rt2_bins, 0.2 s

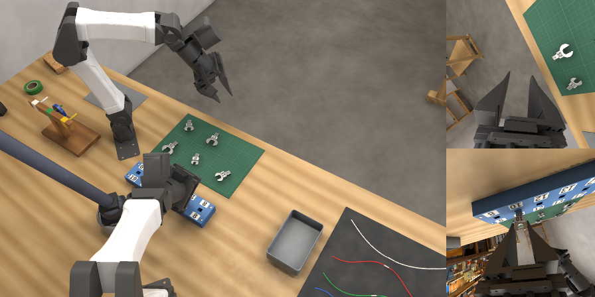R 184 -36 62, 47 50 -73, -61 78 14, 25. L 378 198 150, 47 -7 -88, -87 13 -48, 40. Camera 186 -549 904, 14 59 -79, 95 -31 -7

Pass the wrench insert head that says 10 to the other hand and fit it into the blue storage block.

0 128 127 128 130 127 128 205 128 128 128 128 128 128 119
